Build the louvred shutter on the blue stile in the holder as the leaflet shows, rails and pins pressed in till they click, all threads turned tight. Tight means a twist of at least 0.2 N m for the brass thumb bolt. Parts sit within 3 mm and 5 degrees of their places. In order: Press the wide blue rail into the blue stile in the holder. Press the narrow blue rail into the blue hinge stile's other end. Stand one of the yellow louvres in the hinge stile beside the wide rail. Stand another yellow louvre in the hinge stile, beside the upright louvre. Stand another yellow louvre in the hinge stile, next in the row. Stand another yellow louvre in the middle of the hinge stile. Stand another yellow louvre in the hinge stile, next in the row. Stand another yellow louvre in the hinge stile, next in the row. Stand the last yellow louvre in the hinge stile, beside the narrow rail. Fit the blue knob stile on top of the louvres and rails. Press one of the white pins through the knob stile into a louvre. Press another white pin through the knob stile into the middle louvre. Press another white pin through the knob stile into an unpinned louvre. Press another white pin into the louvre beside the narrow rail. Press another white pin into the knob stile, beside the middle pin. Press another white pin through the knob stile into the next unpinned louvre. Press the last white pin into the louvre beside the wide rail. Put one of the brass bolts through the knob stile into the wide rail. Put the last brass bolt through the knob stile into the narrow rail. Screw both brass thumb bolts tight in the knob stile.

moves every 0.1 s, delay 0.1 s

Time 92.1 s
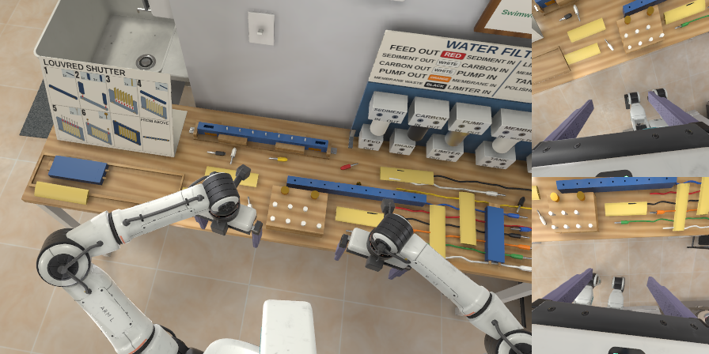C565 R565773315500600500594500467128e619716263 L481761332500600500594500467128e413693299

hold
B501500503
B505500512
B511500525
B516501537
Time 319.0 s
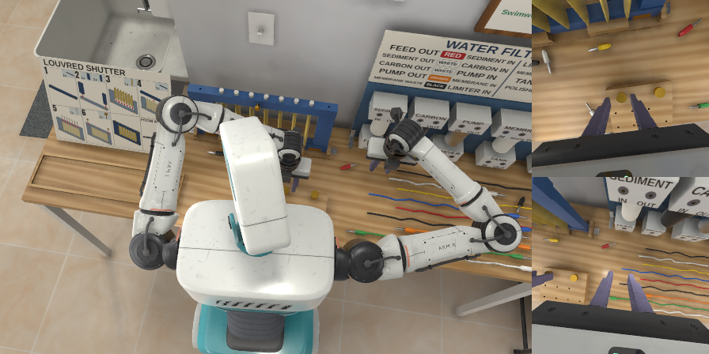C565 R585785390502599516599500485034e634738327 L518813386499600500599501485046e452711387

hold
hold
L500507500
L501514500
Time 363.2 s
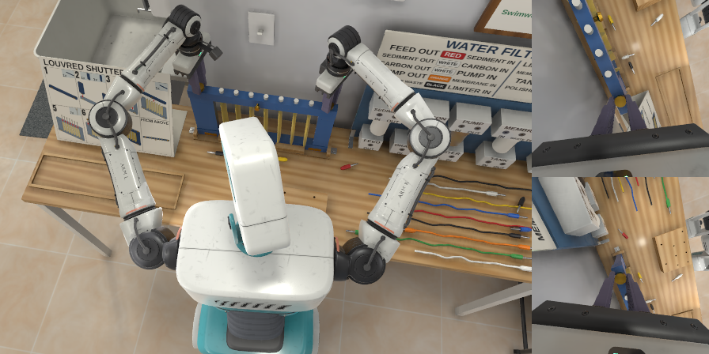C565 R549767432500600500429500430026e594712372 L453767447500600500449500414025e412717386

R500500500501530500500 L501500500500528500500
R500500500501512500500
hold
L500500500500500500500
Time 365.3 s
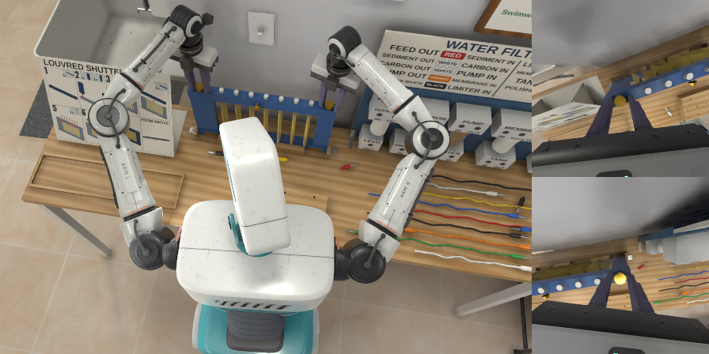C565 R549767432500600501597500474036e595718375 L453767447500600501598501482036e413712384

R500500500500450499500 L501500500500454499500
R500500500500469499500 L500500500500471499500
R500500500500489500500 L499500500
hold
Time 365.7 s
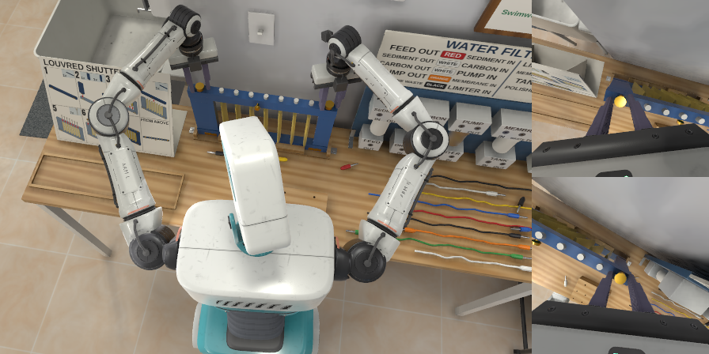C565 R549767432500600501598500522036e595720375 L453767447500600500596500526036e413712384

R500500500500500500500 L500500500500500500500
hold
L500500500
R500500500500501500476 L500500500500501500476
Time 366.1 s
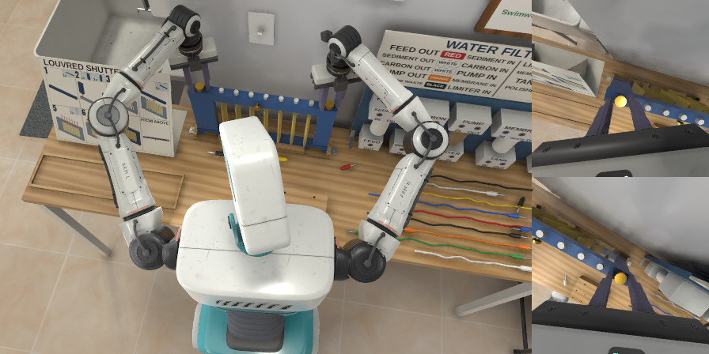C565 R549767432500600501597500522036e595720376 L453767447500600500596500526036e413712384

hold
R500500500500505500500 L500500500500505500500e502497499
R500500500500523500500 L500500500500521500500
R500500500500542500500e499494498 L501500500500538500500
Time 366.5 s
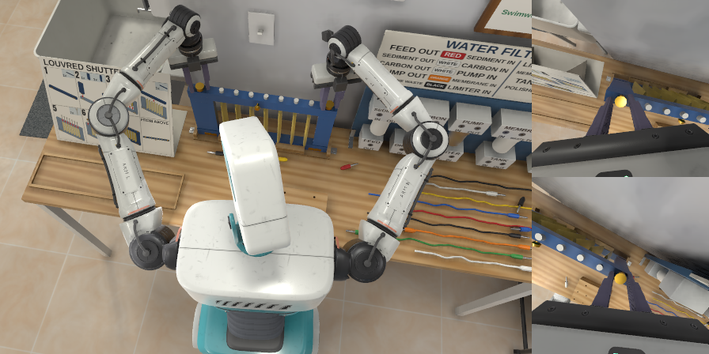C565 R549767432500600501600500507026e595720375 L453767447500600500599500512026e413711384

R500500500500551500500 L500500500500547500500
R500500500500553501500 L500500500500549501500
R500500500500554501500 L500500500500549501500e500503501
R500500500500555501500 L500500500500550500500
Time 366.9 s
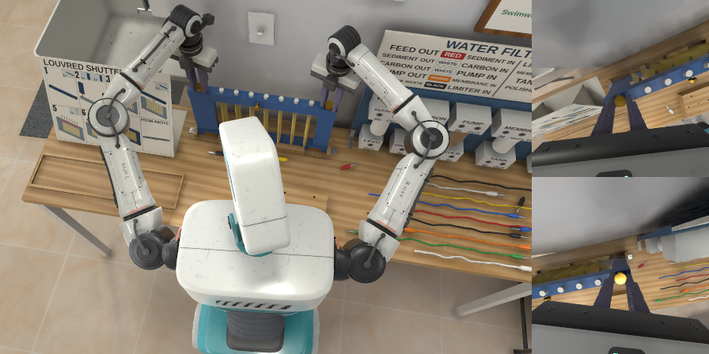C565 R549767432500600501575500434025e595717375 L453767447500600500583500444025e413713385

R500500500500554501500e500492496 L500500500500550500500
R500500500500554501500 L500500500500550500500
R500500500501554501500 L501500500500549500500e499503501
R500500500501554500500 L501500500500549500500
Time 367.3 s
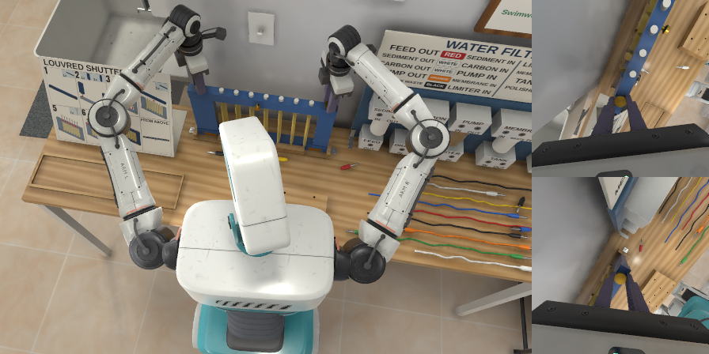C565 R549767432500600501504501400025e594714373 L453767447500600500522500403025e412715385

R500500500501555501500 L501500500500550500500
R500500500501555501500 L501500500500550500500e499503500
R500500500500554500500 L501500500500550500500
R500500500500550500500e497491496 L501500499500546500500
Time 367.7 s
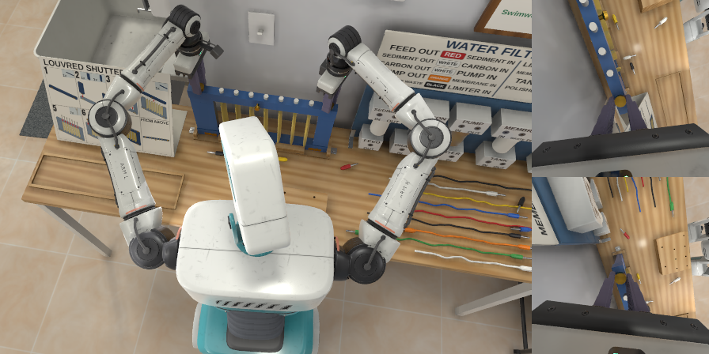C565 R549767432500600501430501429025e594712372 L453767447500600501450501414025e412717386

R500500500500531500500 L500500499500529500500
R500500500500511500500
L501500500
hold
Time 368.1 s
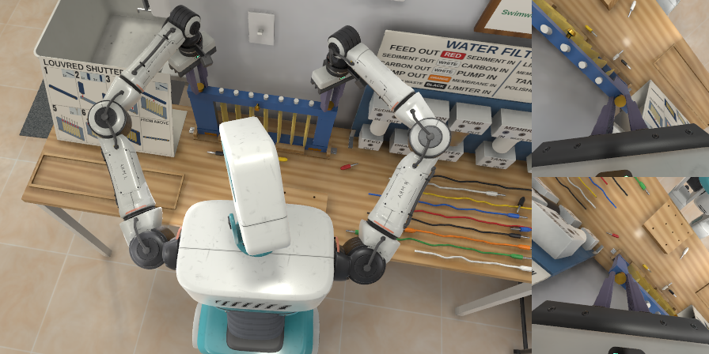C565 R549767432500600501413500451025e593710372 L453767447500600501430501429025e412718386

R500500500500500500511 L501500500500500500511
R500500500500499500500 L500500499500499500500
R500500500500495500500 L500500499500495500500
R500500500500477500500 L501500500500479500500
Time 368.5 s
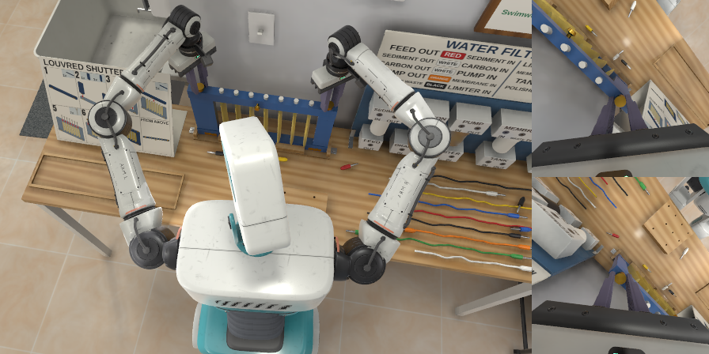C565 R549767432500600501414501449027e593710372 L453767447500600501432501427029e412718386

R500500500500458500500 L501500500500462500500e502496499
R501501500500449500500 L500500500500453500500
R500500500500447499500 L499500500500451499500
R500500500500446499500 L499500500500450499500e501494499
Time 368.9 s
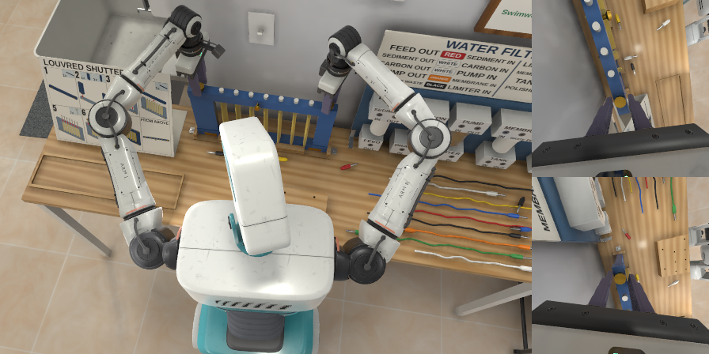C565 R549767432500600501468501405036e594714373 L453767447500600501489501401036e412717386

R500500500500445499500 L499500500500450500500
R500500500500446500500 L501500500500451500500
R500500500500446500500e500504501 L500500500500451500500e502496499
R500500500500446499500 L499500500500450500500
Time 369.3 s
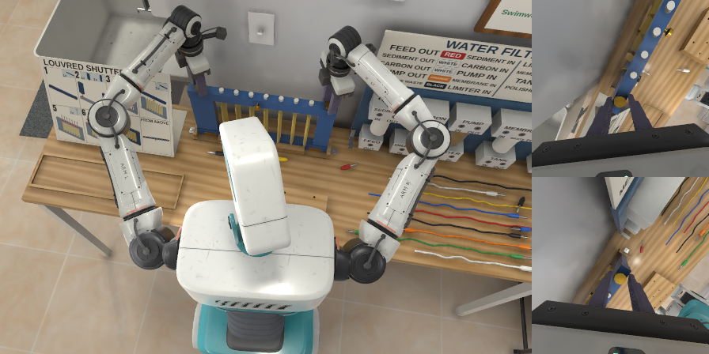C565 R549767432500600501547501412036e595716374 L453767447500600501560501420036e412714385

R500500499500446499500 L500499500500450499500e502494498
R500500500499446499500 L501500500500451499500
R500500500500446499500 L501500500500451500500
R499500500500446499500 L500500500500450500500e502495498
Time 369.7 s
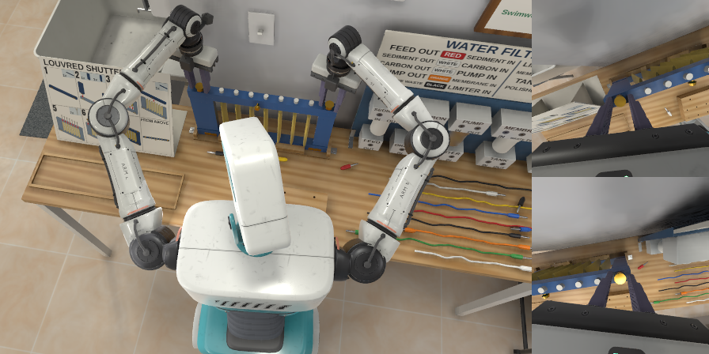C565 R549767432500600501597500474036e595719375 L453767447500600501598500482036e413713384

R500500500500449499500 L500500500500454499500
R500500500500468500500 L500500500500471499500
R500500500500489500500
hold
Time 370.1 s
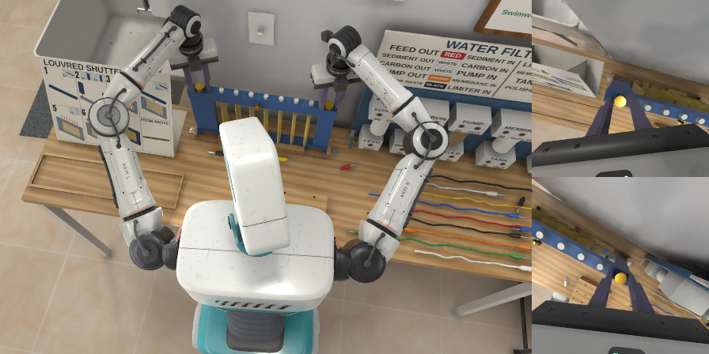C565 R549767432500600501597500522036e595720375 L453767447500600501596500526036e413711384

hold
R500500500500501500476 L500500500500501500476
R500500500500505500500 L500500500500505500500
R500500500500523500500e500495498 L500500500500521500500
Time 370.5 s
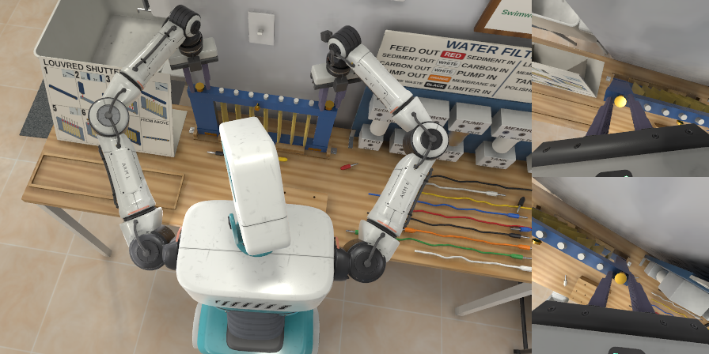C565 R549767432500600501598500519036e595720375 L453767447500600501597500523033e413712384

R500500500500542500500 L500500500500538500500
R500500500500551501500 L500500500500547501500e500502501
R500500500500551501500 L500500500500547501500
R500500500500539501500 L500500500500536500500
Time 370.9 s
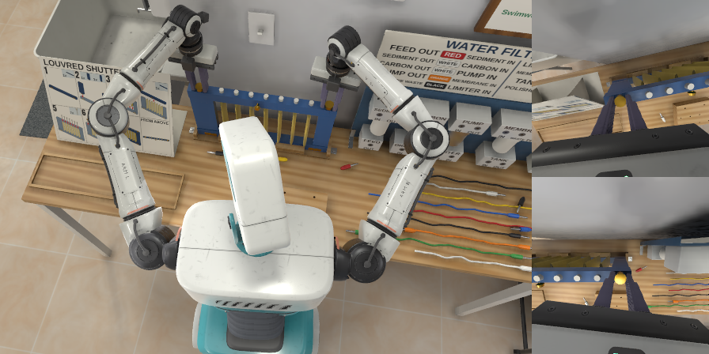C565 R549767432500600501588500452025e595718375 L453767447500600500592500461026e413713384

R500500500500526501500 L500500500500524500500
R500500500500520501500 L500500500500518500500
R500500500500518501500 L500500500500516500500
R500500500500517500500 L500500500500516500500
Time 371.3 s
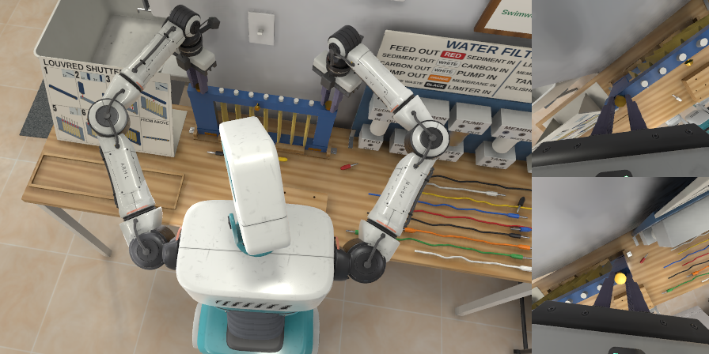C565 R549767432500600501567500425025e595717375 L453767447500600500576500434026e412714385

R500500500500520500500e500495497 L500500500500518500500e501499500
R500500500501533500500 L500500500500530500500
R500500500501546500500 L500500500500542501500
R500500500500553501500 L500500500500548501500e500503501
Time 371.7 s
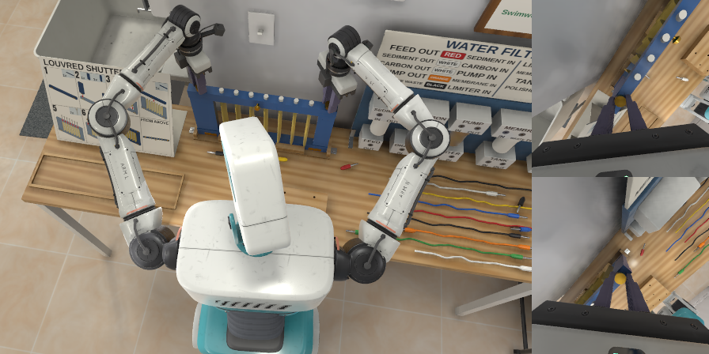C565 R549767431501600501524501403025e594715374 L453767447500600500540500408026e412715385

R500500500500554501500 L501500500500550500500
R500500500501554501500 L501500500500550500500
R500500500501554500500e499491496 L501500500500550500500e499503501
R500500500500554500500 L500500500500550500500
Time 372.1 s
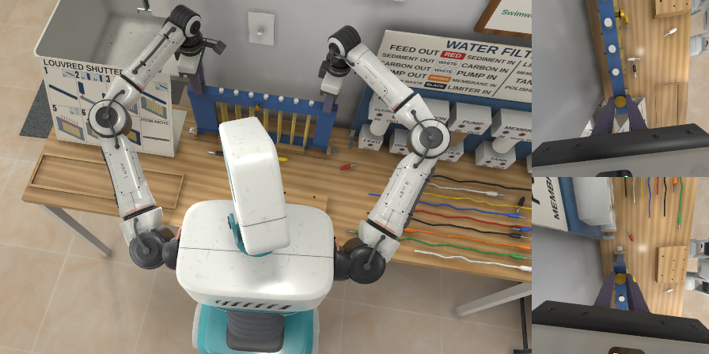C565 R549767432500600501446501416025e594713373 L453767447500600500467500406026e412717386

R500500500500551500500 L500500499500546500500
R500500500500532500500 L500500499500529500500
hold
R500500500500502500500 L501500500
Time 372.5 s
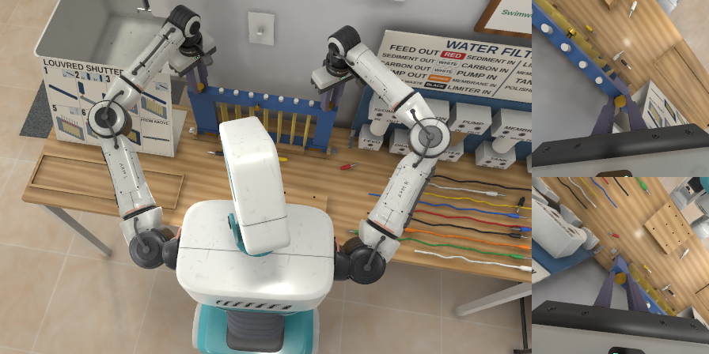C565 R549767432500600501413501451025e593711372 L453767447500600501429501429026e411718386

hold
hold
R500500500500499500511 L500500499500499500511
R500500500500494500500 L500500499500495500500
R500500500500476500500 L500500500500479500500e501495498
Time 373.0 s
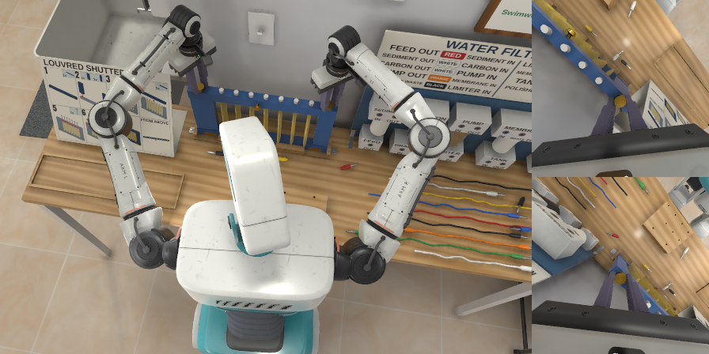C565 R549767432500600501414501449025e594711372 L453767447500600501432501427037e411718386

R500500500500458500500 L500500500500462500500
R500500500500449500500 L500500500500453500500
R500500500500447500500e502504501 L500500500500451500500e502496499
R500500500500446499500 L500500500500450500500
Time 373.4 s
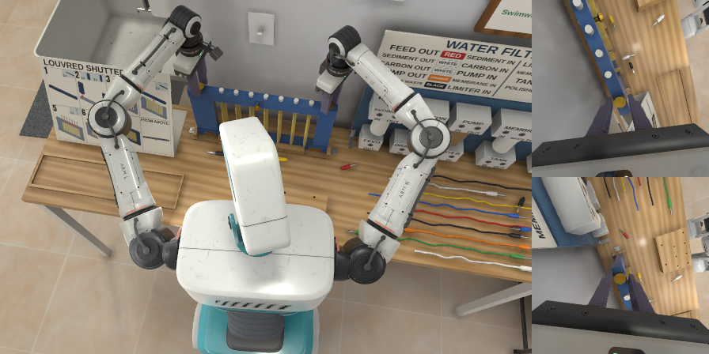C565 R548767432500600501459501409036e594714373 L453767447500600501480501402037e412716386

R501499500500446499500 L500499500500450500500
R500500500500446499500 L500500500500451499500e501495498
R500501500500446500500 L500500501500451499500
R500500499500446500500 L500499500500450500500
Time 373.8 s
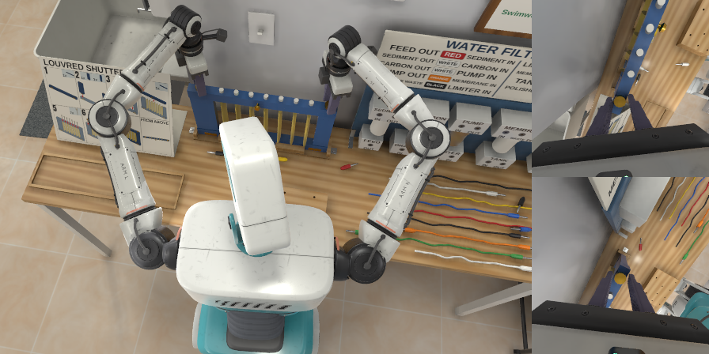C565 R549767432500600501538501407036e595717374 L453767447500600501552501414037e412714385

R500500500500446499500e500503502 L500500500500450500500e502494498
R500500500500446499500 L500500500500450500500
R500499500500446499500 L500500500500451500500
R500500500500446499500 L500500500500451500500e501495498
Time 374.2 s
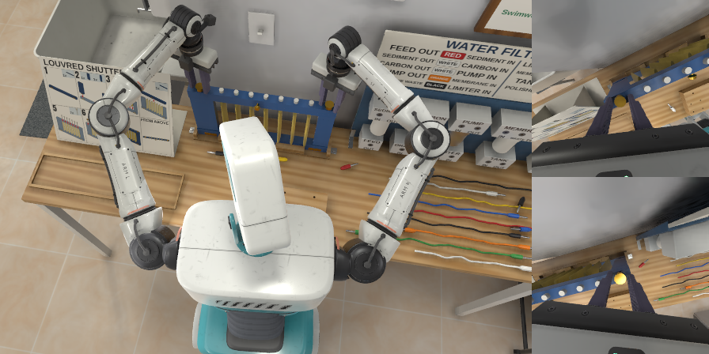C565 R549767431500600501593501464036e595719375 L453767447500600501596501473037e413713384

R500501500500449499500 L500500500500454499500
R500500500500468500500 L500500500500471499500
R500500500500489500500 L499500500
L500500500500498500500
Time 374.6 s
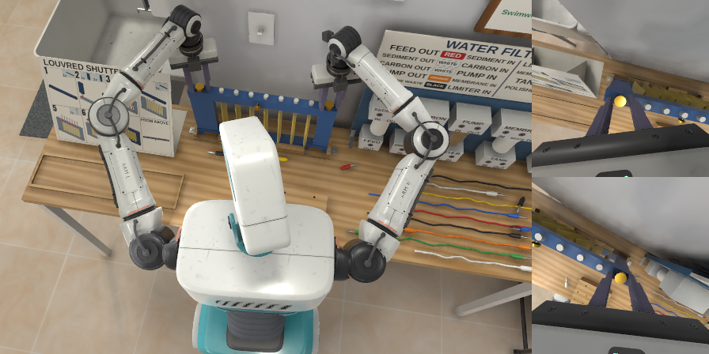C565 R549767432500600501598500522036e596720375 L453767447500600500597500526037e413711384

L500500500500500500500
R500500500500500500476 L500500500500501500476
R500500500500501500500
R500500500500506500500 L500500500500505500500
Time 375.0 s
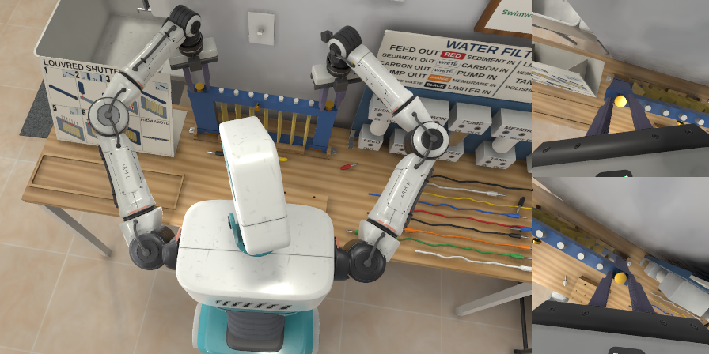C565 R549767432500600501598500522036e595720375 L453767447500600500597500526035e413711384

R500500500500523500500 L500500500500521500500
R500500500500541500500 L500500500500538500500e500502500
R500500500500551501500e499492497 L500500500500547500500
R500500500500554501500 L500500500500549500500
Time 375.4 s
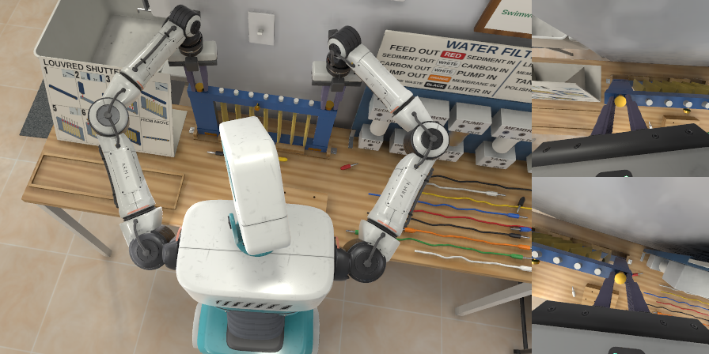C565 R549767432500600501598500479025e595718375 L453767447500600500599500487026e413712384

R500500500500554501500 L500500500500550500500
R500500500500554501500 L500500500500550501500e499504501
R500500500500554501500 L500500500500550501500
R500500500500554501500 L500500500500549500500
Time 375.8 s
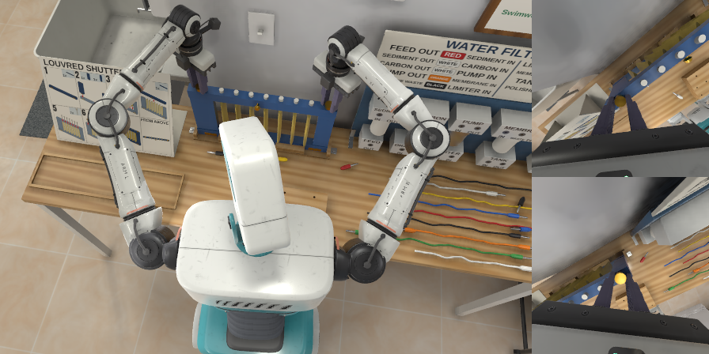C565 R549767432500600501543500410025e595716374 L453767447500600500556500417026e412715385

R500500500500555501500 L500500500500549500500e499503501
R500500500501555501500 L501500500500550500500
R500500500501554501500e499491496 L501500500500550500500
R500500500500554501500 L501500500500550500500
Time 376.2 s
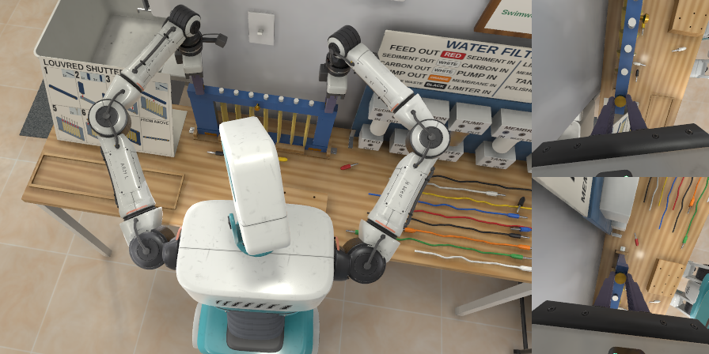C565 R548767432500600501473501404025e594713373 L453767447500600500494500400026e412717386

R500500500500554500500 L500500500500550500500e499502501
R500500500500550500500 L500500499500546500500
R500500500500532500500 L500500499500529500500
hold
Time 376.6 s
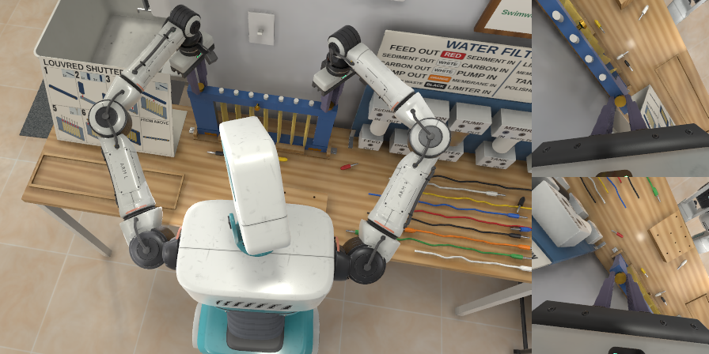C565 R549767432500600501415500448025e593711372 L453767447500600501432501427026e412718386

L501500500
hold
R500500500500500500511 L501500500500500500511
R500500499500499500500 L500500499500499500500
R500500500500495500500 L500500499500495500500
